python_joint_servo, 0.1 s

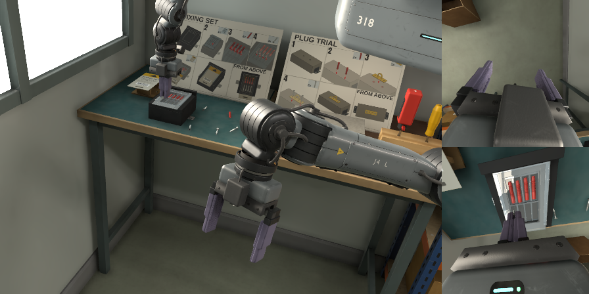R joints 23 108 -101 93 -13 13 60, 54 -696 84, 0 0 -100, -40 92 0, 4. L joints 27 -5 -48 87 22 -100 26, 512 -45 165, 27 3 -96, 1 -100 -3, 94. Torso joints 542. Base. Camera 964 244 659, -69 -52 -51, -64 76 10
right.servo_j([0.394, 1.879, -1.762, 1.626, -0.220, 0.228, 1.050])
right.gripper.move(0.004)
left.servo_j([0.467, -0.086, -0.830, 1.519, 0.381, -1.742, 0.451])
left.gripper.move(0.094)
torso.move(0.542)
base.move(0.000, 0.000, 0.000)

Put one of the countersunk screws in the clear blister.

right.servo_j([0.395, 1.860, -1.771, 1.609, -0.211, 0.226, 1.062])
right.gripper.move(0.019)
left.servo_j([0.467, -0.086, -0.830, 1.518, 0.381, -1.742, 0.451])
